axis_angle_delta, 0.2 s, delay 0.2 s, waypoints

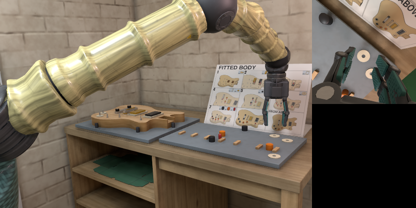R 846 -643 961, 0 1 -100, 20 -98 -1, 49. Camera -277 -815 1257, 84 51 -20, 50 -86 -6

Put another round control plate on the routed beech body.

position: 0.0 -0.1 -1.1; rotation: -0.85 -0.52 -0.03 0.3
